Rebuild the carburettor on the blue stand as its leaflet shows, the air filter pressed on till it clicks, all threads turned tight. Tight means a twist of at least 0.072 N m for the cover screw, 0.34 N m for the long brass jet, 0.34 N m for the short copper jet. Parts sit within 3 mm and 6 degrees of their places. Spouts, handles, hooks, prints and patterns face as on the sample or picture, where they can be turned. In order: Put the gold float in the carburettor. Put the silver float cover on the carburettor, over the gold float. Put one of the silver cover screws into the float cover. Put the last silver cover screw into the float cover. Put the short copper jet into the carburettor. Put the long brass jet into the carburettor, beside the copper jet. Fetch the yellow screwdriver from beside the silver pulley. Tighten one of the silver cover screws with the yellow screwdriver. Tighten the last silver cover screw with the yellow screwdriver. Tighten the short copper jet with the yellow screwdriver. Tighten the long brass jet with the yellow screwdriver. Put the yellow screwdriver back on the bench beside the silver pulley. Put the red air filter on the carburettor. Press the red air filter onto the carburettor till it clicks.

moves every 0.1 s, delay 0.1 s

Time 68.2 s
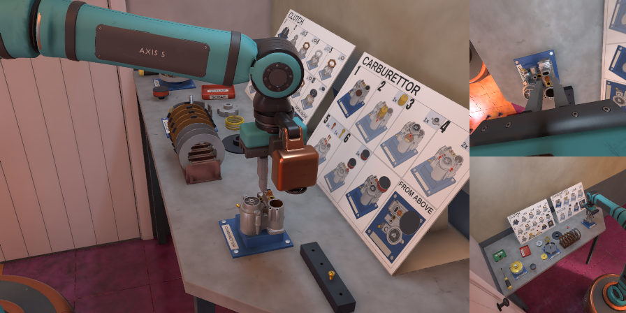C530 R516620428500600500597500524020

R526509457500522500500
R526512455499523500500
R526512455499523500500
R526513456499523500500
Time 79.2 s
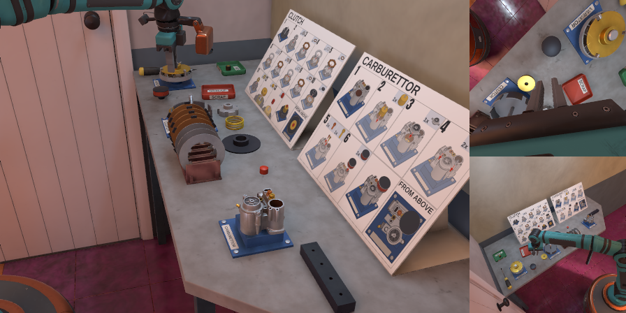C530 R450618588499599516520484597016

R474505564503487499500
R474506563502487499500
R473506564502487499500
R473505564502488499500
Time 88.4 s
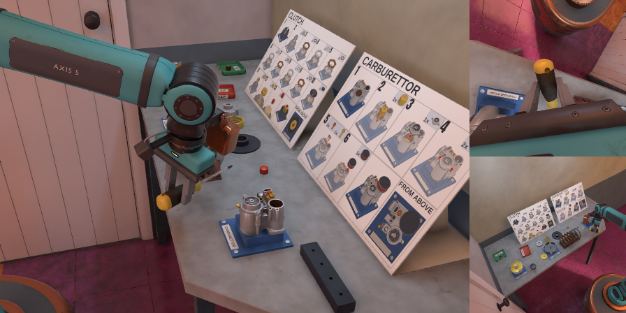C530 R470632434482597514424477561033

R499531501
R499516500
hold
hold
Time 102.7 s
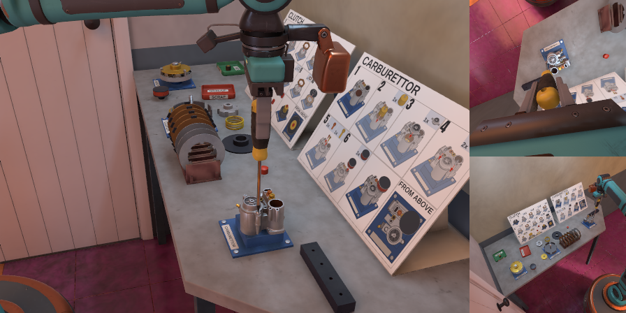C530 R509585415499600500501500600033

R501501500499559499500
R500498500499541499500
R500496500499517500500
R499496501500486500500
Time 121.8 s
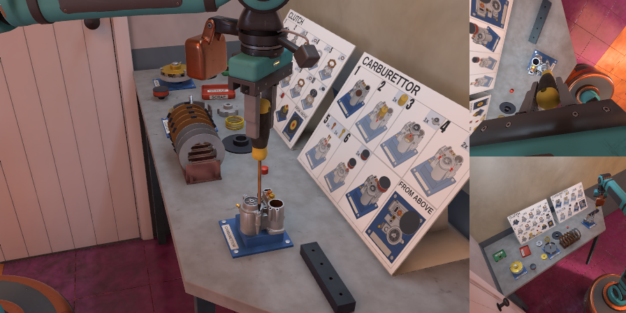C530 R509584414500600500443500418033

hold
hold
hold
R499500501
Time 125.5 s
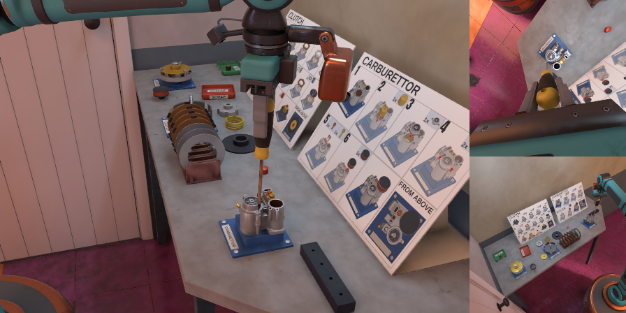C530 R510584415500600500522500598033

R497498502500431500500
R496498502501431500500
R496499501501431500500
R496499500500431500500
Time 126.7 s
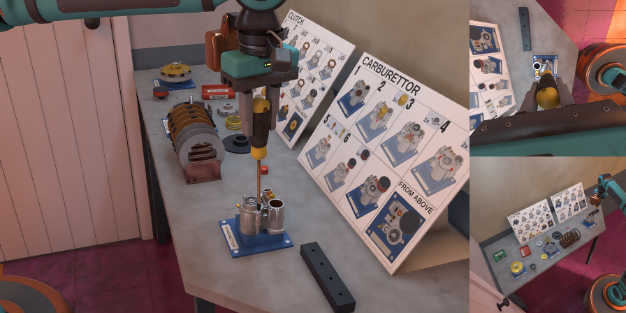C530 R508584414500600500418500443033

R499499499499454500500
R499501500499475500500
R499502500
R499503501
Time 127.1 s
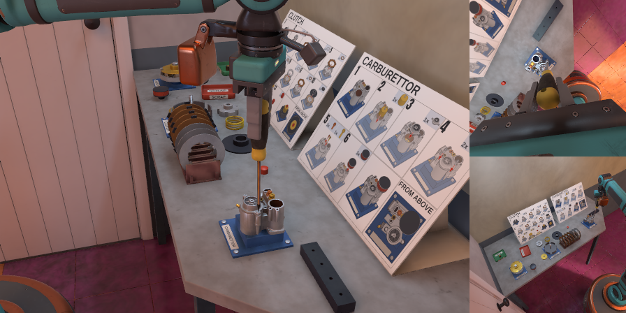C530 R508584414500600500464500407033

hold
R499503501
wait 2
R499500500
R499497500
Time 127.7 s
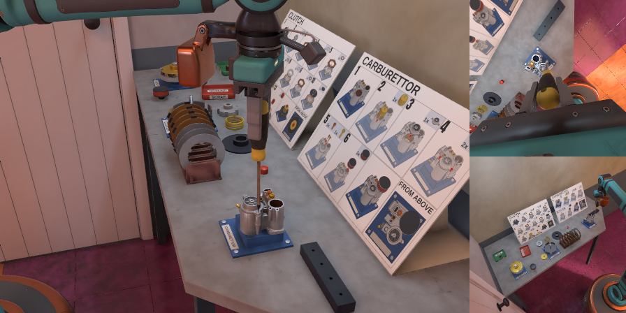C530 R508584414500600500466500406033

hold
hold
R498500501
R498503501
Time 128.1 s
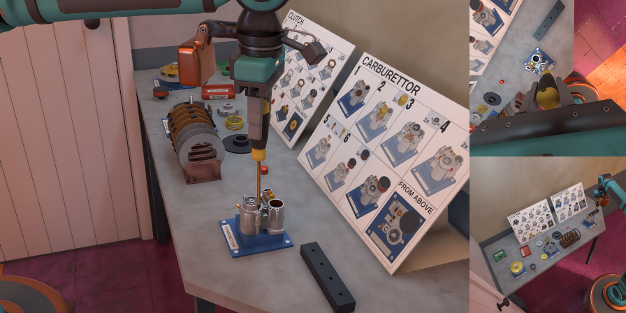C530 R508584414500600500466500406033

R499504501
hold
hold
R499501501500522500500
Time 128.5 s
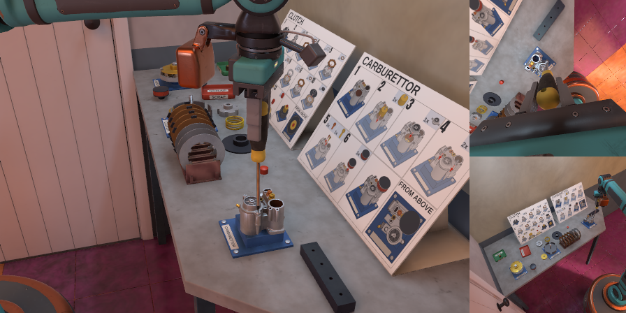C530 R508585414500600500466500406033

R499501502500545500500
R499501503500564500500
R499501503500569500500
R500501502500570500500
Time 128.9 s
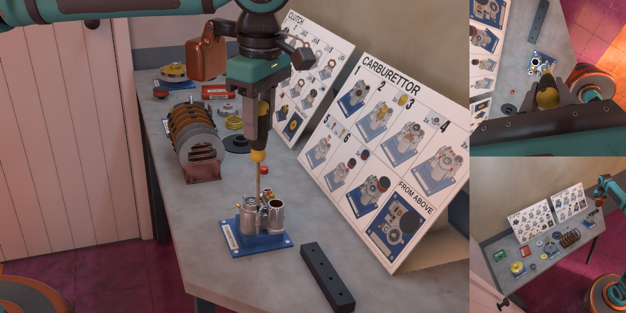C530 R508585414500600500433500426033

R500501502500570500500
R500501502500570500500
R500501502500570499500
R501501502500571499500
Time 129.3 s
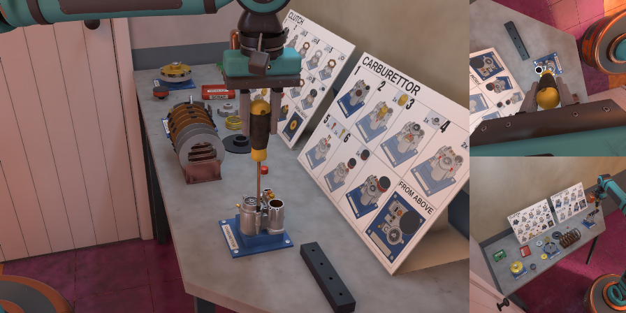C530 R508585415499600500400499498033

R501501501500571500500
R502501501500571500500
R501501500500570500500
R501500500499570499500
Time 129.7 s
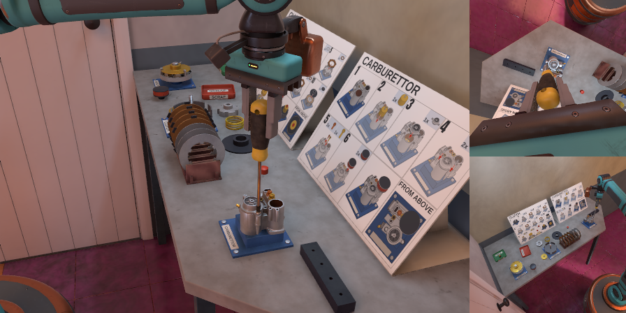C530 R509585415499600500430499571033

R500500499499570500500
R500500499499570500500
R500499499499566500500
R499497500499546500500
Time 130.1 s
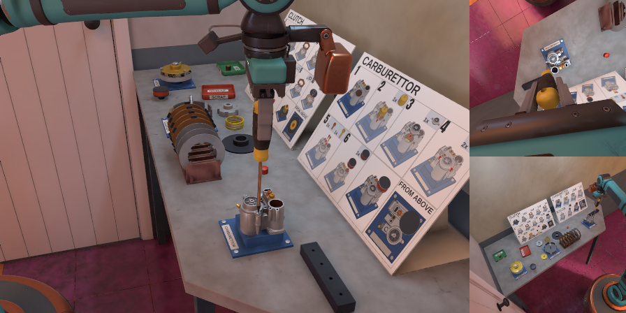C530 R510585414500600501503499600033

R499494500499520500500
R499494501499484500500
R498495502500456500500
R498497502500438500500
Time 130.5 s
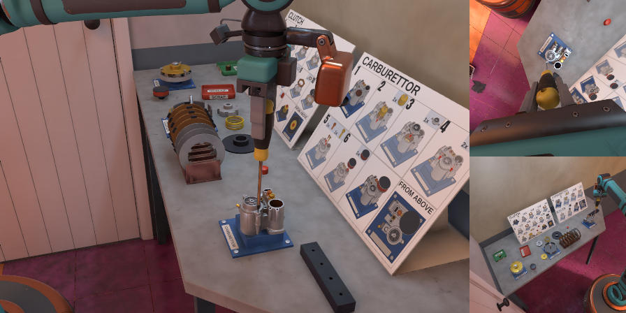C530 R510584414500600500540500592033

R497498502501433500500
R497498502501432500500
R497499502501432500500
R497499501500431500500
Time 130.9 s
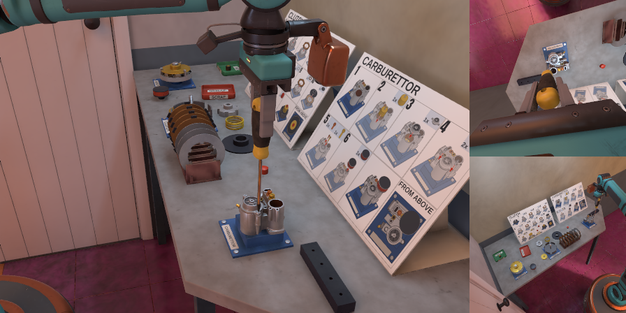C530 R509584415500600500464500593033

R497499501500431500500
R497498500500431500500
R497499500501431500500
R497499499501431500500
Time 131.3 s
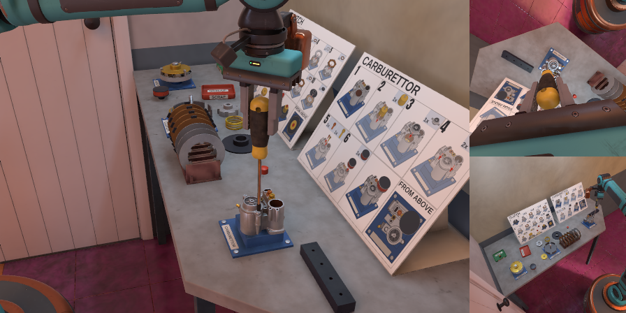C530 R509584415500600500408500539033

R497499499500431500500
R498498499500431500500
R498498499500431500500
R499498499500431500500
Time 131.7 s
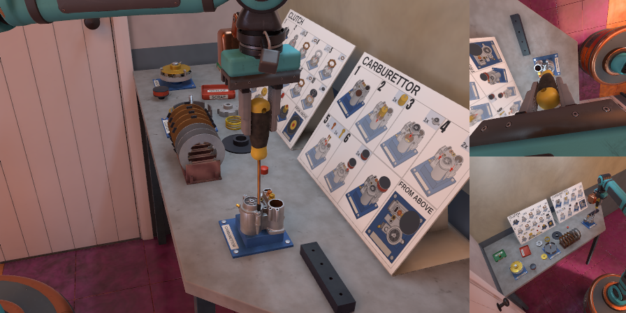C530 R508584414500600500408500461033

R499499498500435500500
R499500499499453500500
R499501500
R499502501
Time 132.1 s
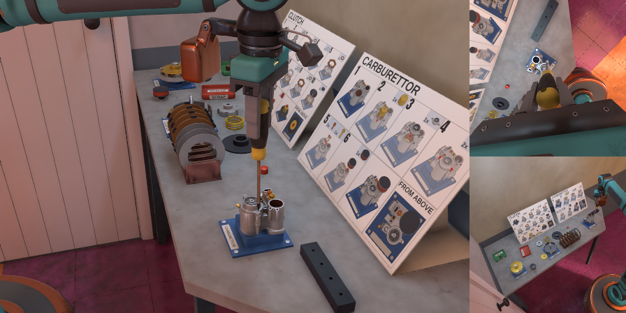C530 R508584414500600501459500409033

R499503501
hold
hold
hold
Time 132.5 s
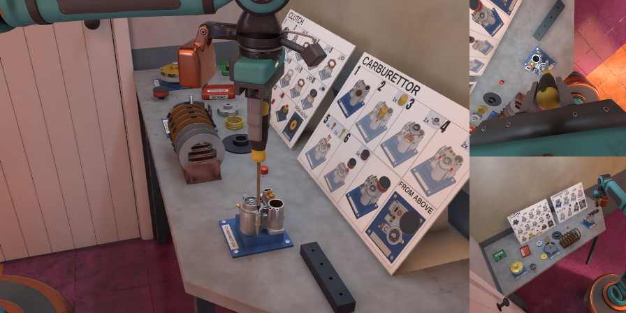C530 R508585414500600500465500406033

R499501501500522500500
R499501502500545500500
R499501502500564500500
R499501502500569500500
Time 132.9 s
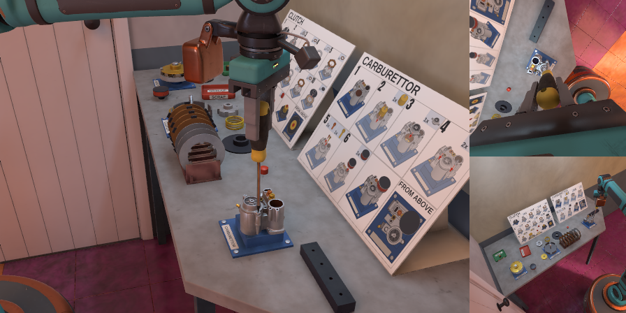C530 R508585414500600500440500420033

R499501502500570500500
R500501502500570500500
R500501502500571500500
R500501502500571500500
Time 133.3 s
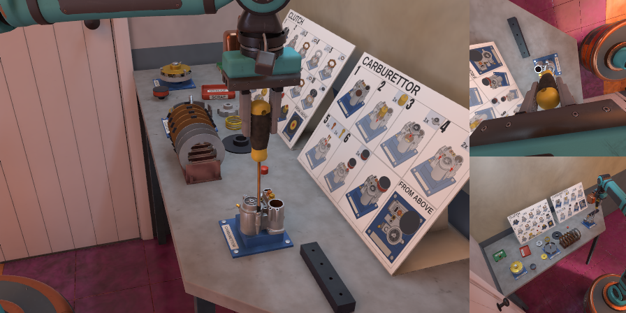C530 R509585415500600500401500488033

R500501502500571500500
R500501502500570500500
R501501501500570500500
R501501501500570500500
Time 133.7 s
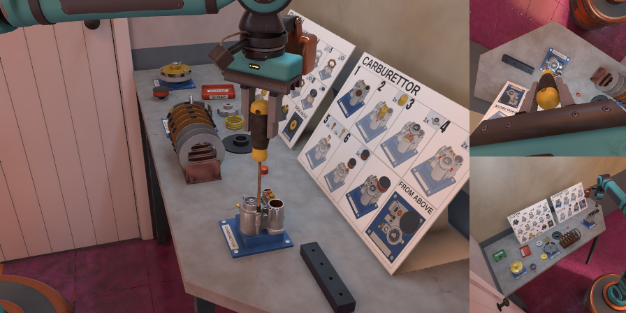C530 R509585415500600500423500564033

R501500500500570500500
R501500500500571500500
R500500500500571499500
R500499500500567499500
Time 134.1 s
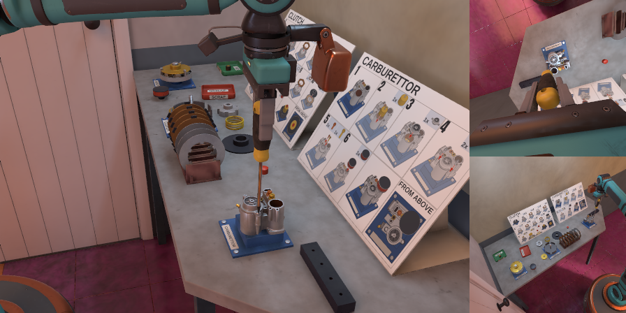C530 R510585415499600500493500600033

R499497500500546499500
R499494500500519500500
R499494501500484500500
R498495502500456499500
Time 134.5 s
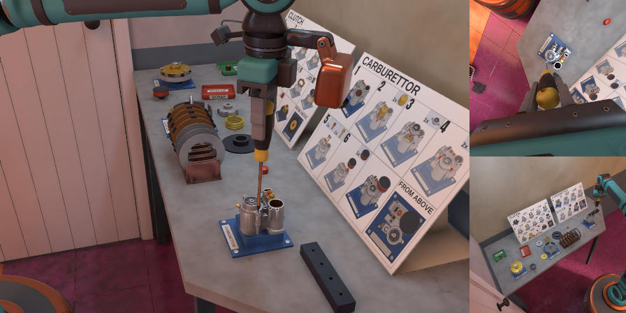C530 R510584414499600500540500592033

R498497503500439499500
R497498503500432500500
R497498502500432500500
R497499501500431500500
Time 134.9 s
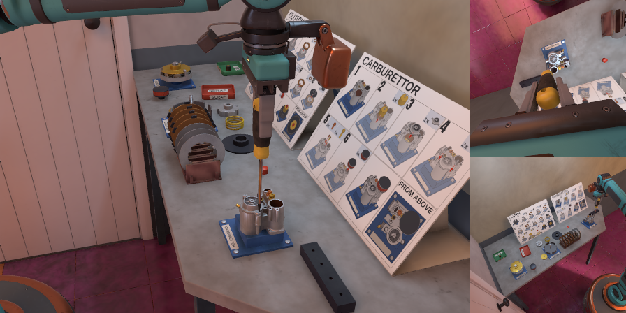C530 R510584415500600500474500596033

R497499501501431500500
R497499500501431500500
R497499500500431500500
R497499500500431500500
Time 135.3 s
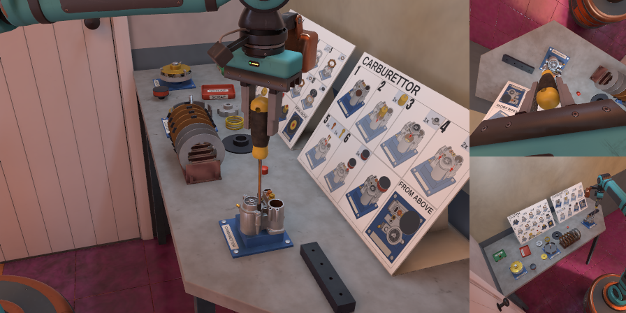C530 R509584415500600500412500548033

R497498500500431500500
R497498499500431500500
R498498498500431500500
R498499498500431500500
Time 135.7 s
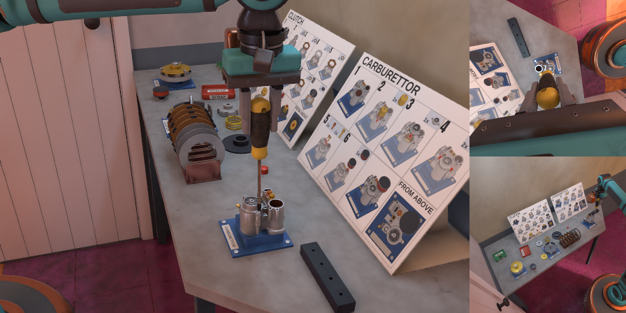C530 R508584415500600500405500470033

R498499499500431500500
R499499499500435500500
R499499499499454500500
R499500500499475500500
